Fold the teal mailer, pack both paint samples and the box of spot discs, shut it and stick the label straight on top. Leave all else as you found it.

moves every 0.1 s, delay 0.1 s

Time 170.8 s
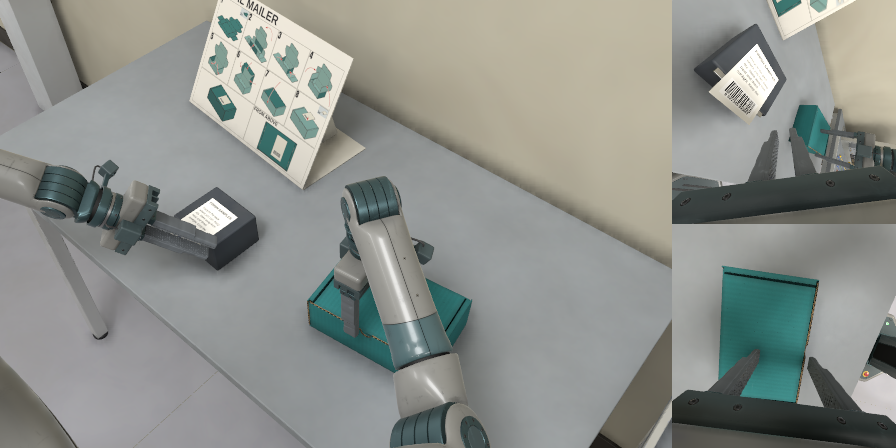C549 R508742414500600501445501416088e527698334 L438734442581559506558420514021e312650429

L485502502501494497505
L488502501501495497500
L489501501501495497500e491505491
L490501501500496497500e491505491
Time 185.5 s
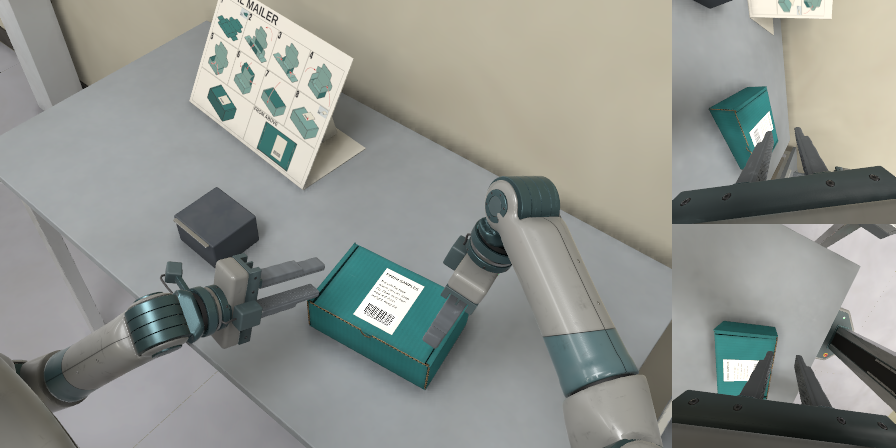C549 R533715387472596494450480416040e564665308 L488713411575535555520407532040e369740372

hold
hold
hold
hold
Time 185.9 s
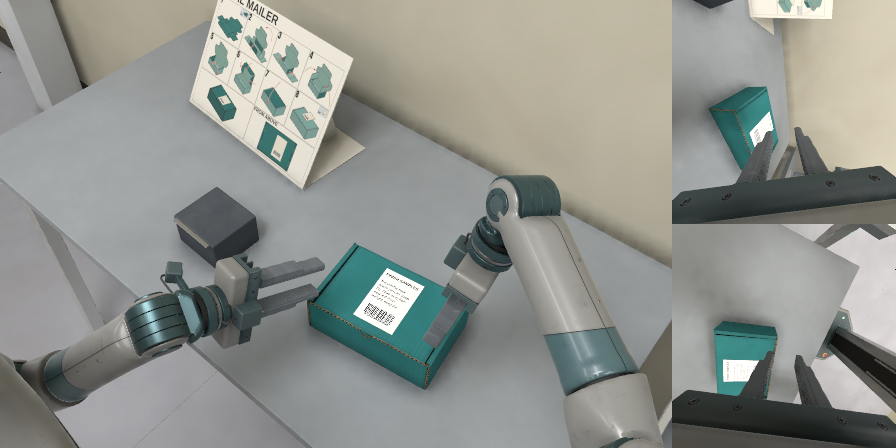C549 R533715387471596494450480416040e564664308 L488713411575535555520407532040e369740372

hold
hold
hold
R499499499
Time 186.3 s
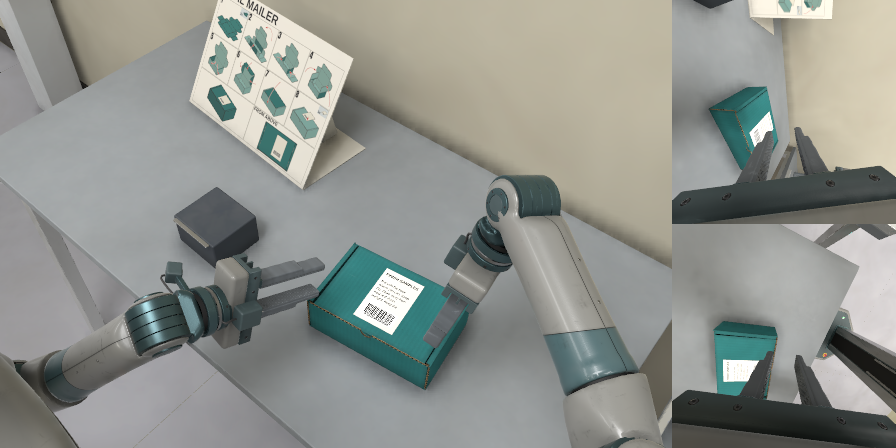C549 R533715387471596494450480416040e564664308 L488713411575535555520407532040e369740372

done
